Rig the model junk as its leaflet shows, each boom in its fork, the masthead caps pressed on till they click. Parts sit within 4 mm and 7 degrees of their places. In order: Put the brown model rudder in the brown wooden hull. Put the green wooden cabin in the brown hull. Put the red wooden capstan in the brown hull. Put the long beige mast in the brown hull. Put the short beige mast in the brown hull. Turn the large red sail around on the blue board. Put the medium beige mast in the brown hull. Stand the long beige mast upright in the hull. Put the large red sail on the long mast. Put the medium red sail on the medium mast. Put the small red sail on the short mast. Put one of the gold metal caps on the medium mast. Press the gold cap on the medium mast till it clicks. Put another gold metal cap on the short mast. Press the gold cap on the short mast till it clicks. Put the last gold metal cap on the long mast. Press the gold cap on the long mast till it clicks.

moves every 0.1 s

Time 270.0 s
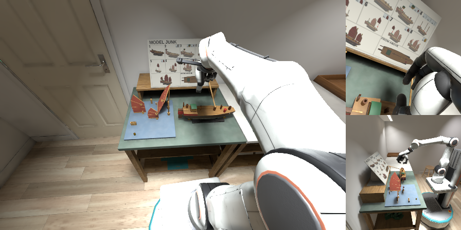C545 R532597401501600509526492596012t524543655i525591657m509562605r486557594l470555585e533527259 E492547

R457524501499511501500
R456525502499512501500
R457524502499512500500
R456525501499512500500
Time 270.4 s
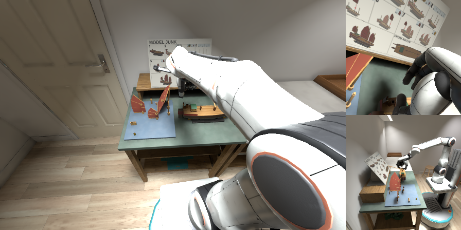C545 R512608402503600507543492590012t524543655i525591657m509562605r486557594l470555585e533526269 E492547

R457524502499511501500
R460523501499510501500
R466520501499509501500
R479517500499506501500
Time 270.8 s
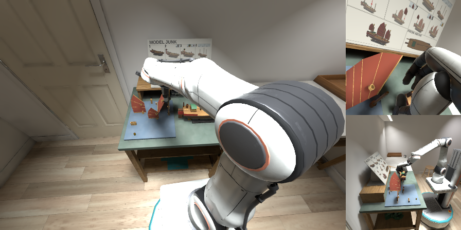C546 R495617403504600506557492582012t524543655i525591657m509562605r486557594l470555585e527527281 E492547

R491514500
R498507500
hold
R501499499
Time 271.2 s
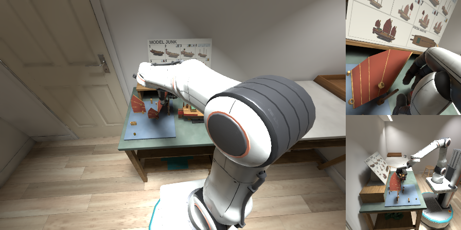C546 R492622403504600505559493581012t524543655i525591657m509562605r486557594l470555585e525528284 E492547

hold
hold
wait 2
R502499499
hold
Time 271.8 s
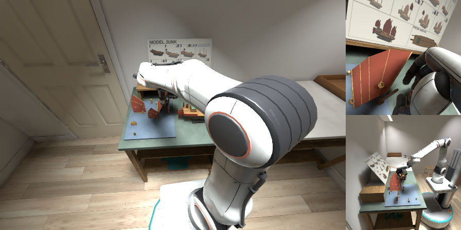C546 R492622403504600505559493581012t524543655i525591657m509562605r486557594l470555585e525527284 E492547

hold
hold
R499506502
R497513505
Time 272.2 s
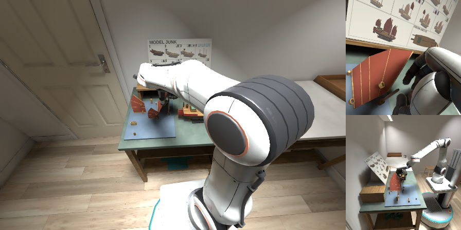C545 R492623403504600505559494581012t524543655i525591657m509562605r486557594l470555585e525528285 E492547

R497519504500501501500
R499520502
R500516501
R501510500
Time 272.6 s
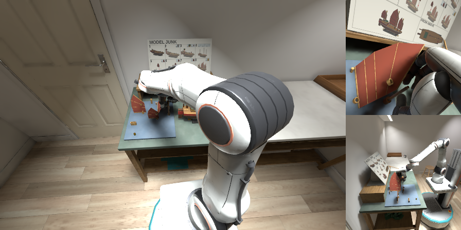C546 R491631404503600505559494580012t524543655i525591657m509562605r486557594l470555585e522529289 E492547

R501504499
R501501499
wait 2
Rt500505500i500494499
hold
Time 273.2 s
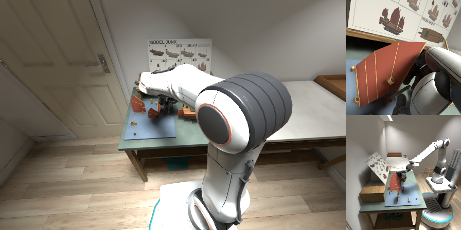C546 R491632404503600505559494580011t524544655i525590657m509562605r486557594l470555585e522529289 E492547

Ri501494500
Rt500502500i500495500
Rt500502500i500495500
Rt500502500i501495500
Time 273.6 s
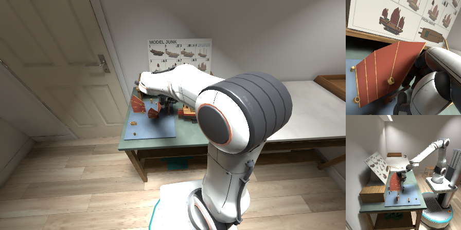C546 R491632404503600505559494580003t524548655i525583657m509562605r486557594l470555585e522529289 E492547

Rt500503500i501495500
Rt500504500i501495500
Rt500504500i500495500
Rt500504500i500496500
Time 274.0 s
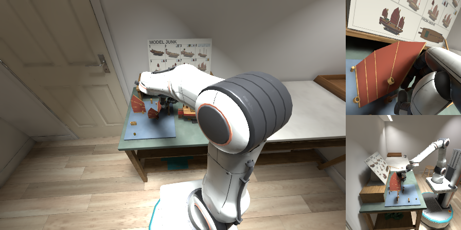C546 R491632404503600505559494580000t524552655i526577657m509562605r486557594l470555585e522529289 E492547

Rt500504500
Rt500501499i500498499
Rt501502498i501496497m500500498r500500497l501501498
Rt501503497i501495496m500500495r500500496l501501496
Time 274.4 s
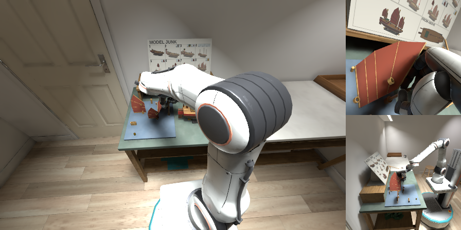C546 R491632404503600505559494580000t524553655i526576657m509562604r486557593l470555584e522529289 E492547

Rt500504498i501494497r500500496
Rm500500495r500500496l501501496
Rm500500496r500500496l501501496
Rt500506498i501494497m500500496r499500496
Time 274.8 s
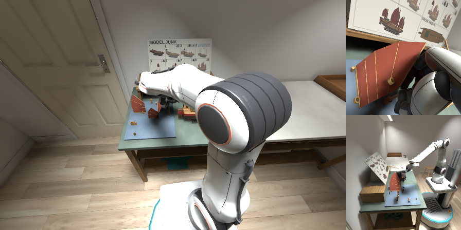C546 R491632404503600505559494580000t525553655i526575657m509562598r486557587l470557579e522529289 E492547

Rm500500496r499501496l500501497
R501496499m500500496r500501496l500501497
R501490499i501493496m500500496r500501496l500501497
R501483499t501505498m500501496r500501497l500501497
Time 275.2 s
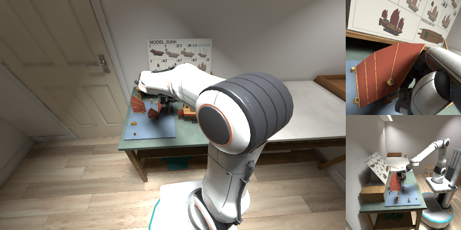C546 R491631404503600505559494580000t524556654i527572656m510562593r486558582l470558575e523528288 E492547

R501480499t500503499i500497499r499502498
R501481499t500502499i500498499m499501499
R501484499t501503499i501497499r499502499
R501489499t501504498i501496498m500501499
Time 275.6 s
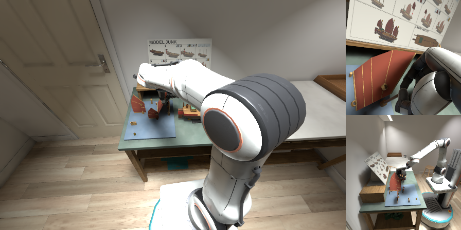C546 R491623404503600506559494580000t524556654i527573656m509563590r486560580l469559573e524528286 E492547

hold
Rt501505498i501495498r500501499
Rl500500499
Rt500501500i500499500m500500499
Rt500499500i499502500m500500501l500500501
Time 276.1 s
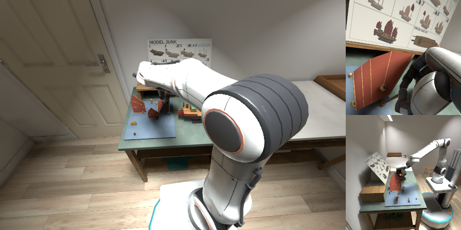C546 R491622404503600505559494580000t524555654i527573657m509564589r486561579l468559572e524528286 E492547

Rt500494500i499509500m500498506r500500504l501497503
Rt500489501i498515500m499498512r500497510l501499506
Rt500488501i498516500m499499513r500497512l501498507
Rt500492500i498510500
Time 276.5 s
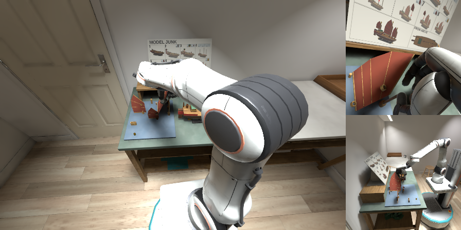C546 R491622404503600505559494580010t524544655i525589657m509562602r486558590l469557579e524528286 E492547

Rr500499504
Rm500500502r500499502l501500502
Rl501500502
Rr500500501l500500502
Rl500500502
hold
Rt500501500l501499502
hold
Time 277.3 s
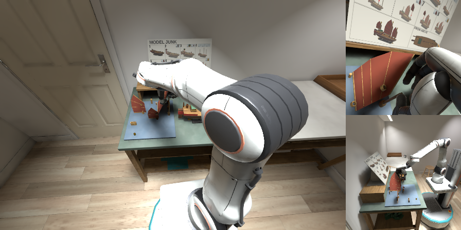C546 R491622404503600505559494580013t524542654i524591657m509562605r486557594l469556584e524528286 E492547

R502501498501500501500
R505506496503500502500
R505513496504500503500
R502519498
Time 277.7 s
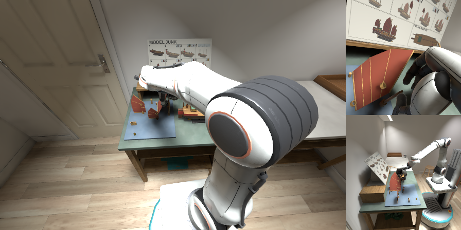C546 R492625403500600509559493580012t524543654i524591657m509562605r486557594l470555585e525527284 E492547

R501519499
R500515500
R500509500
hold
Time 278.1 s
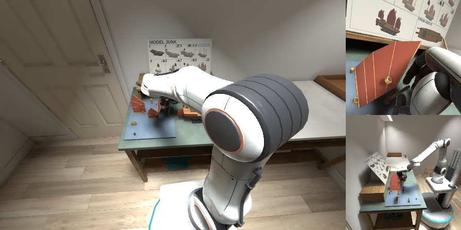C546 R492632404500600509559493580012t524543654i524591657m509562605r486557594l470555585e524528286 E492547

hold
hold
Rt500504500i500495500
hold
Ri501495500
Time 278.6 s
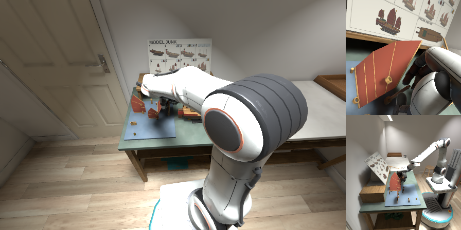C546 R492632404500600509559493580008t524546655i525588657m509562605r486557594l470555585e524528286 E492547

Rt500502500i501495500
Rt500502500i501495500
Rt500502500i500495500
Rt500503500i500495500
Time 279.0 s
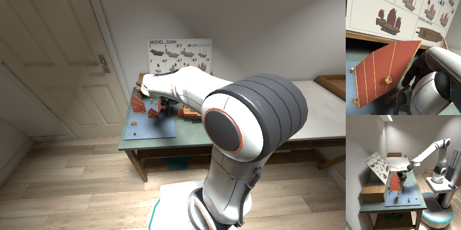C546 R492632404500600509559493580003t524548655i526583657m509562605r486557594l470555585e524528286 E492547

Rt500504500i500495500
Rt500504500i501495499
Rt500504500i501494499
Rt500504500i501494499
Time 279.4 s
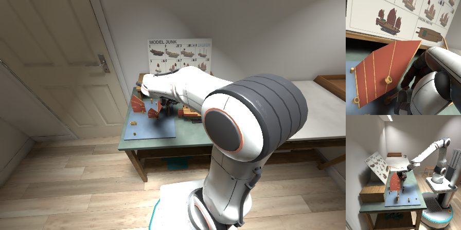C546 R492632404500600509559493580000t524552655i526578657m509562605r486557594l470555585e524528286 E492547

Rt500501499i500498499
Rt501503497i501497497m500500497r500501497l500501497
Rt501505496i501495496m500500495r500500496l501501496
Rt501505497r500500496
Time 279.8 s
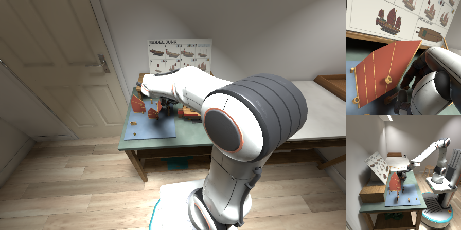C546 R492632404500600509559493580000t525552654i527577656m509562602r486557591l470556582e524528286 E492547

Rt500505498i500495498m500500495r500500496l501501496
Rm500500496r500500496
Rm500500496r500501496l501501497
Rt501505498m500500496r500501496l500501497
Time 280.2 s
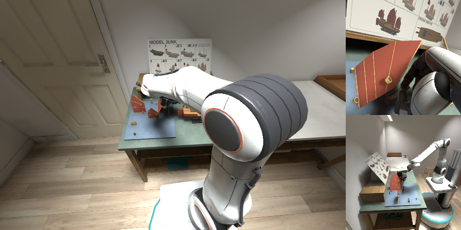C546 R492632404500600509559493580000t524553654i526577656m509562597r486557587l470557578e524528286 E492547

R501496499m500500496r500501496l500501497
R501490499m500500496r500501496l500501497
R502484499m500501496r499501496l500501497
R502480498
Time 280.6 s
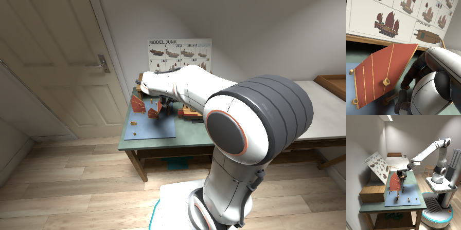C546 R492628403500600509559493580000t524553654i526577657m509562591r486559582l469559574e525528284 E492547

R502481498m500502498r499502498l500501498
R501484499
R501490499
R501495499
